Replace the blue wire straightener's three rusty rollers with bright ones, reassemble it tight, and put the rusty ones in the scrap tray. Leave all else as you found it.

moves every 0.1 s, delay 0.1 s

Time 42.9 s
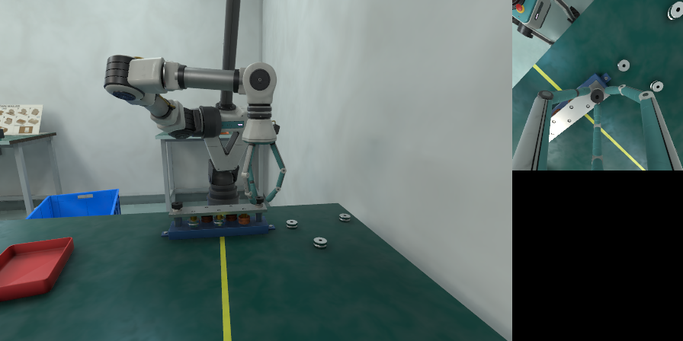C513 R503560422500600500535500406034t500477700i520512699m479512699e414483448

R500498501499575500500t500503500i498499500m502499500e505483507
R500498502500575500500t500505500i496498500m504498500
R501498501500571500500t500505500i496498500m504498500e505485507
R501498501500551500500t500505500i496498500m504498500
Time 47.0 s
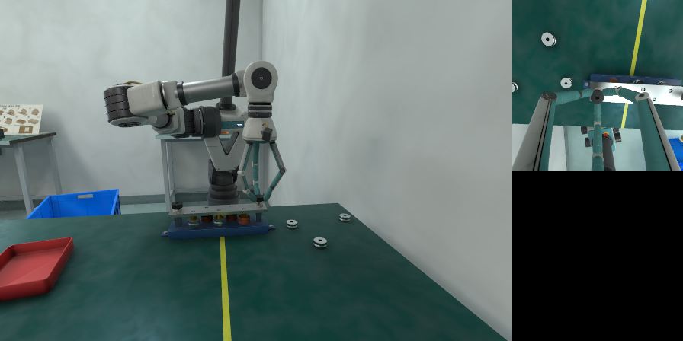C513 R503559422500600500406500533021t500483699i514508699m485509699e415501442

R502488486500553500500e504489502
R503491474499563500500m518485492e510490501
R504495461499568500500e515493500
R504498451499570500500e521497499
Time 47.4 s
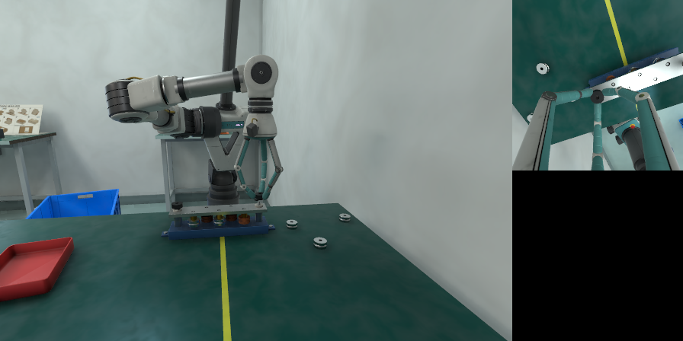C513 R503556417500600500435500576021t500483699i514508699m485509699e416497443

R505501446499570500500e527499499
R505504445499571500500i482486492e531501499
R505510446499571500500e534503500
R504516448499570500500e538508499
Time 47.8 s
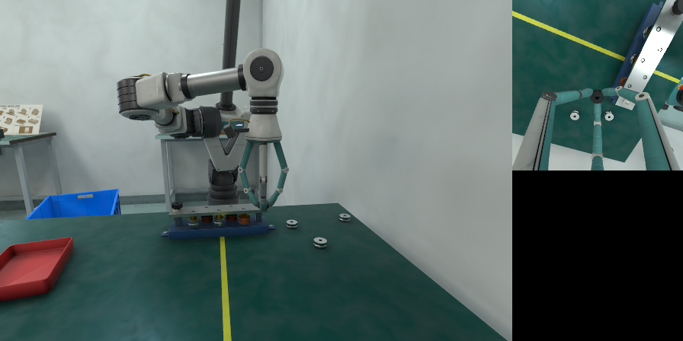C513 R505556399500600500513500599021t500483699i514508699m484508699e424496443

R504523453499570500500e538513500
R503530461499570500500e535519499
R502537472499571501500e527521500
R502540482499568501500e519521500
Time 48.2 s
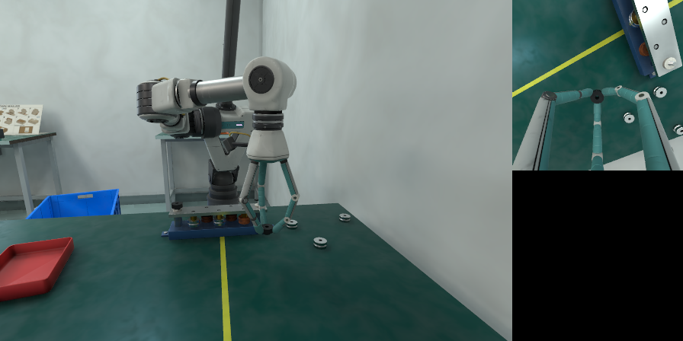C513 R506562384500600501577499564021t500483699i515507699m484508699e437499443

R501534491498557500500e510517498
R501526497499543500500t500512496i486491494m514489494e505514499
R500514500499525500500t500504499i495497498m505496498
R500507501500512500500t500499500i501500500m499500500
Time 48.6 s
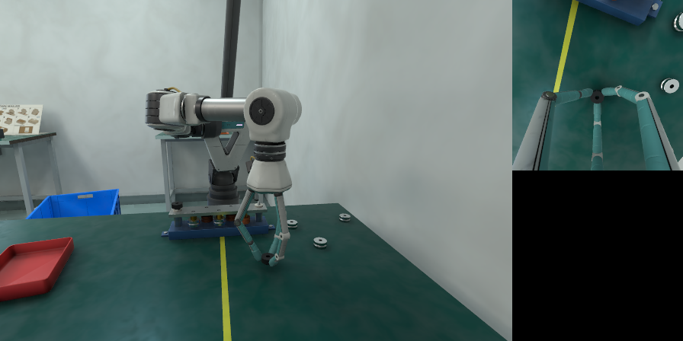C513 R507575377500600500600500494021t500483699i515507699m484508699e440504442

Rt500499500i501500500m499501500
Rt500499500i502501500m498501500
R500499502t500498500i502501500m498501500
Rt500497500i503502500m497501500
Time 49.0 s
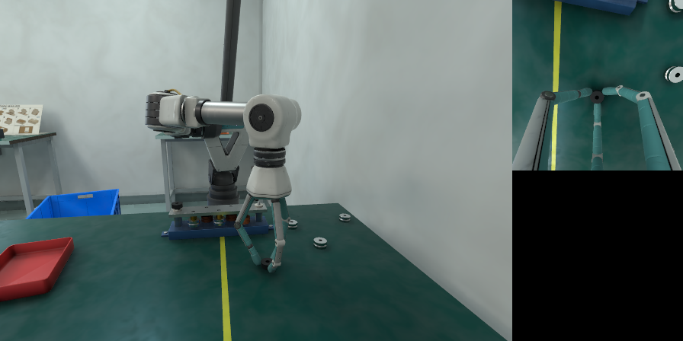C513 R507578377500600500598500478026t500481699i517508699m482510699e440505442

Rt500497500i503502500m498501500
Ri502502500m499501500
Rt500499500
Rm500501500
hold
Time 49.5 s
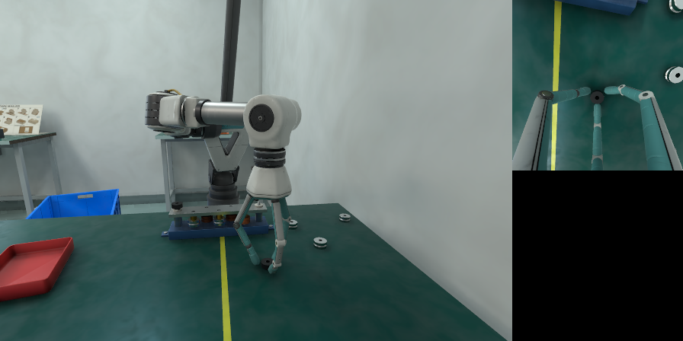C513 R507578377500600500598500478033t500477699i520511699m480512699e440505442

hold
R500489502
R500478502499503500500t500498500i502501500m498501500
R498462503499517500500
R495450506500533500500i501501500
R485445512500549500500e487471505
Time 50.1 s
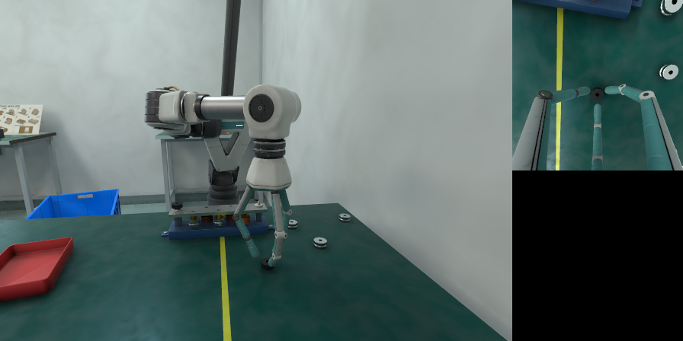C513 R506572377500600500596500472036t500475699i521512699m479512699e440502443

R474446520500557500500e470467504
R461453529500562500500e449468505
R451461535500563500500e435473508
R444472539500564500500e429478511
